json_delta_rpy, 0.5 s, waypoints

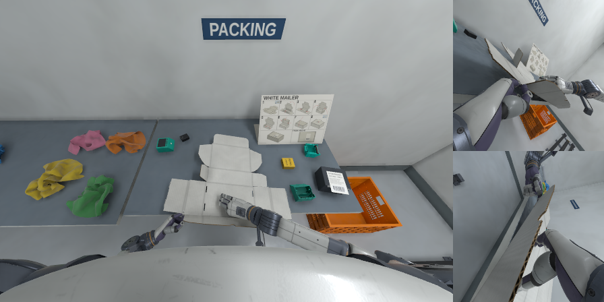R 354 -31 836, 63 8 -78, 3 99 13, 93, tips 17 -9 123, 11 91 127, 4 107 125, -12 106 122, -28 104 102. L 252 164 838, -11 -98 -17, -98 14 -16, 0, tips 33 -80 87, 17 -112 120, 5 -40 64, -10 -38 59, -22 -37 54. Base. Head 0 53. Camera 118 3 1557, 61 0 -80, 0 -100 0

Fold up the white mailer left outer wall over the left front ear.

{"right": {"position": {"x": 4.9, "y": -2.0, "z": 0.5}, "rotation": {"roll": 0.4, "pitch": 0.0, "yaw": -0.3}, "grip": 0.96, "thumb": {"thumb_x": -1.2, "thumb_y": 0.4, "thumb_z": 0.4}, "index": {"index_x": 21.5, "index_y": 4.6, "index_z": -0.7}, "middle": {"middle_x": 0.0, "middle_y": -4.1, "middle_z": 0.0}, "ring": {"ring_x": 0.0, "ring_y": -2.5, "ring_z": 0.0}, "little": {"little_x": 0.0, "little_y": -2.0, "little_z": 1.5}}, "left": {"position": {"x": 4.0, "y": -3.9, "z": -1.0}, "rotation": {"roll": 0.9, "pitch": -0.8, "yaw": -1.0}, "thumb": {"thumb_x": -1.6, "thumb_y": 4.0, "thumb_z": 9.0}, "index": {"index_x": 21.2, "index_y": 6.8, "index_z": 2.7}, "middle": {"middle_x": 0.0, "middle_y": 0.0, "middle_z": -0.1}, "ring": {"ring_x": 0.0, "ring_y": 0.7, "ring_z": 0.0}, "little": {"little_x": 0.1, "little_y": 0.0, "little_z": -0.1}}, "base": {"forward": 0.0, "left": -0.3, "turn_left": 0.0}, "head": {"pan": -0.2, "tilt": 0.0}}
